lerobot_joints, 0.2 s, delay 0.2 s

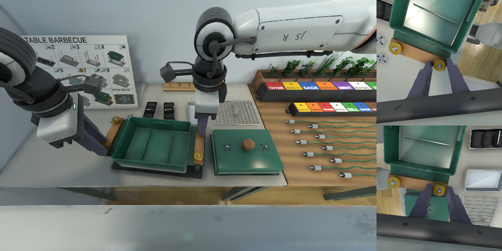R joints 104 22 -98 108 -79 84 -1, 387 -42 941, 0 0 -100, 100 -8 0, 34. L joints 87 68 -78 134 -84 98 1, 320 254 941, 0 0 -100, -91 -41 0, 34. Torso joints 336. Base. Head 0 55. Camera 142 0 1294, 57 0 -82, 0 -100 0
{"right_j1.pos": 103.9, "right_j2.pos": 21.7, "right_j3.pos": -97.9, "right_j4.pos": 107.5, "right_j5.pos": -78.6, "right_j6.pos": 83.6, "right_j7.pos": -1.3, "right_grip.pos": 26, "left_j1.pos": 87.4, "left_j2.pos": 67.6, "left_j3.pos": -78.1, "left_j4.pos": 134.4, "left_j5.pos": -83.9, "left_j6.pos": 97.6, "left_j7.pos": 1.5, "left_grip.pos": 26, "t1.pos": 336.2, "forward.pos": 0.0, "left.pos": 0.0, "turn_left.pos": 0.0, "pan.pos": 0.0, "tilt.pos": 55.0}

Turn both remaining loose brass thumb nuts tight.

{"right_j1.pos": 100.2, "right_j2.pos": 21.9, "right_j3.pos": -94.5, "right_j4.pos": 107.4, "right_j5.pos": -81.2, "right_j6.pos": 86.6, "right_j7.pos": -56.2, "right_grip.pos": 26, "left_j1.pos": 86.9, "left_j2.pos": 67.7, "left_j3.pos": -78.1, "left_j4.pos": 134.4, "left_j5.pos": -84.4, "left_j6.pos": 97.2, "left_j7.pos": 56.8, "left_grip.pos": 26, "t1.pos": 339.2, "forward.pos": 0.0, "left.pos": 0.0, "turn_left.pos": 0.0, "pan.pos": -0.1, "tilt.pos": 55.0}
